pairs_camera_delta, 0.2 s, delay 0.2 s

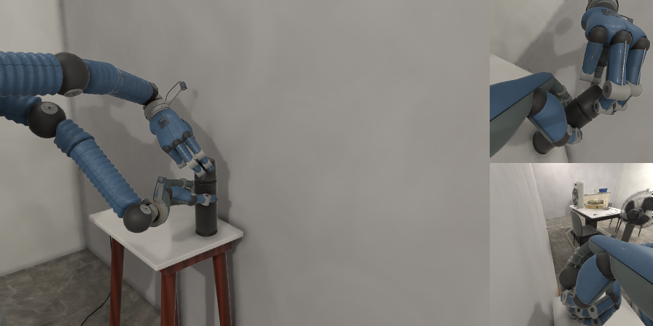R -137 3 1567, 56 76 34, 15 31 -94, 66, tips 27 28 198, 42 119 200, 11 120 199, -19 69 90. L -140 103 1601, 83 5 55, 52 29 -81, 67, tips 27 -25 198, 37 -117 199, 7 -119 199, -22 -116 194. Camera 1441, 1 -95 -32

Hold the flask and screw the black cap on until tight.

R: position x=+0 y=+3 z=+2 rotation rx=+0.1 ry=-0.2 rz=+0.1 grip=+11 thumb thumb_x=+0 thumb_y=-7 thumb_z=+0 index index_x=+0 index_y=+8 index_z=+0 middle middle_x=+0 middle_y=+8 middle_z=+0 ring ring_x=+0 ring_y=-1 ring_z=+3 | L: position x=+0 y=+1 z=-1 rotation rx=-0.4 ry=+0.3 rz=-0.1 grip=-15 thumb thumb_x=+1 thumb_y=-37 thumb_z=-7 index index_x=+0 index_y=+20 index_z=-4 middle middle_x=+1 middle_y=+11 middle_z=-2 ring ring_x=+0 ring_y=+5 ring_z=-1
